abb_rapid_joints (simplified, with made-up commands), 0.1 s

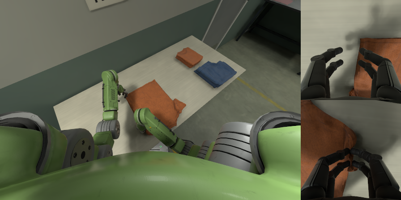R joints -54 -10 6 117 123 146 42, 250 46 65, -2 3 -100, -69 72 3, 0, tips 19 -9 144, 18 6 142, -18 8 143, -18 -8 143. L joints 6 -6 43 69 130 134 -112, 491 243 80, -1 0 -100, 56 -83 0, 40, tips 18 28 147, 18 -28 147, -18 -28 147, -18 28 147. Torso joints 780. Base. Head 0 63. Camera 96 1 807, 45 0 -89, 0 -100 0
T_ROB_R: MoveAbsJ [-53.6,-9.6,5.6,117.0,123.2,146.1,42.0], v10, fine, tool0;
T_ROB_R: g_MoveTo 0.0;
T_ROB_R: Set_thumb [18.5,-8.8,143.7];
T_ROB_R: Set_index [18.4,5.9,142.4];
T_ROB_R: Set_middle [-18.4,8.3,143.0];
T_ROB_R: Set_ring [-18.4,-7.8,143.2];
T_ROB_L: MoveAbsJ [6.3,-6.5,42.8,69.1,130.3,134.0,-112.2], v10, fine, tool0;
T_ROB_L: g_MoveTo 40.4;
T_ROB_L: Set_thumb [18.2,28.2,146.9];
T_ROB_L: Set_index [18.4,-28.1,146.7];
T_ROB_L: Set_middle [-18.4,-28.0,146.8];
T_ROB_L: Set_ring [-18.4,28.0,146.6];
Set_torso [780.2];
Set_base [0.0,0.0,0.0];
Set_head [-0.1,62.9];

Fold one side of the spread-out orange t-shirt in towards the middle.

T_ROB_R: MoveAbsJ [-50.8,-10.5,6.7,117.9,122.9,148.5,38.9], v150, fine, tool0;
T_ROB_R: Set_thumb [18.5,16.5,128.2];
T_ROB_R: Set_index [18.4,-27.8,119.0];
T_ROB_R: Set_middle [-18.4,-26.4,119.5];
T_ROB_R: Set_ring [-18.4,27.3,118.8];
T_ROB_L: MoveAbsJ [4.6,-3.5,39.9,67.7,132.2,131.3,-108.7], v150, fine, tool0;
T_ROB_L: Set_thumb [18.1,28.3,146.8];
T_ROB_L: Set_index [18.4,-28.2,146.7];
T_ROB_L: Set_middle [-18.4,-28.1,146.7];
T_ROB_L: Set_ring [-18.4,28.1,146.5];
